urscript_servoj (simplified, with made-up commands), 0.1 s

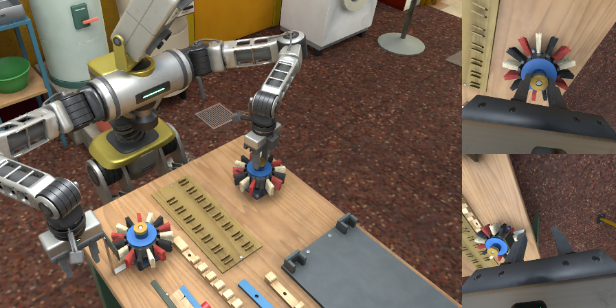R joints 127 67 -116 87 -77 99 21, 439 -420 187, 0 0 -100, -6 -100 0, 50. L joints 108 44 -103 111 -78 85 -107, 405 161 114, 0 0 -100, -13 99 0, 32. Torso joints 397. Base. Camera 1052 -566 1010, -54 51 -67, 67 74 2
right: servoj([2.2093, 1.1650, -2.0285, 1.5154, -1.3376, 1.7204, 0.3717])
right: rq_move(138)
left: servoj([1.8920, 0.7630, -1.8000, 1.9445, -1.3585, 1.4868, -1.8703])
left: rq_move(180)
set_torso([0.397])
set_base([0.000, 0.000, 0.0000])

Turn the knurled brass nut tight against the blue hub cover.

left: servoj([1.8905, 0.7635, -1.7981, 1.9447, -1.3594, 1.4878, -1.8929])
left: rq_move(254)
set_base([0.000, 0.000, -0.0001])
